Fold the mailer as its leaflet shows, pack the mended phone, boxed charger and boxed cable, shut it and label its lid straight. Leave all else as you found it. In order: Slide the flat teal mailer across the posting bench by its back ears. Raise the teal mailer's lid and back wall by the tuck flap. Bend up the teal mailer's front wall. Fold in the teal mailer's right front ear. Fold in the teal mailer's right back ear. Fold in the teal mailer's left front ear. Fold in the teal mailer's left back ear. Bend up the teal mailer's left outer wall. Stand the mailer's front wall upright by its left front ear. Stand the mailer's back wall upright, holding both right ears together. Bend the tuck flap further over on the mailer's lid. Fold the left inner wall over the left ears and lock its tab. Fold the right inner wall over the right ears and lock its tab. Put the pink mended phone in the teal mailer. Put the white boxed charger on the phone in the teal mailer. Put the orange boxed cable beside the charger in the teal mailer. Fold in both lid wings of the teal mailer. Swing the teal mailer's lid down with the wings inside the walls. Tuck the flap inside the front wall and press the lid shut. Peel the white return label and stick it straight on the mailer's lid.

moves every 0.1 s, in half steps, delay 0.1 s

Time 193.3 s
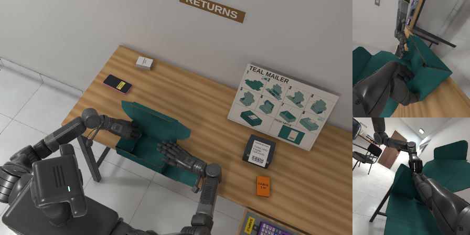C558 R515862412447581526435442548028t550605574i527644596m504653602r482645597l460622586e537824320 L469850442532585541412512545040t516486625i521431625m504430625r488433622l473431610e369825397

L509520501531498523500t500489498i500505499m500504499r500504500l500504500
L509520501531498523500t501488499i500504500m500504500
L509518501527498521500t501491499i500502500r500503500l500503500
L507514500515500514500t501494500i500499501m500501501
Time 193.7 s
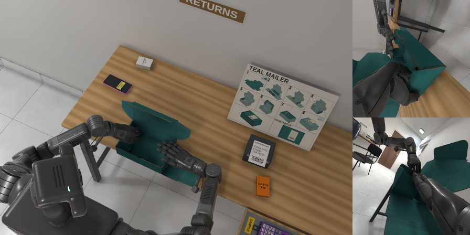C558 R515862412447581525435442548028t550605574i527644596m504653602r482645597l460622586e537824320 L469853443518578560410488543032t515483624i521437624m504435624r488437622l473435610e371826397

Rl497492508 Lt501496500m500499501
Lt501497500i500498500
Rl497492508 Lt501498500
Rl497492508 L504504500500500500500i500499500
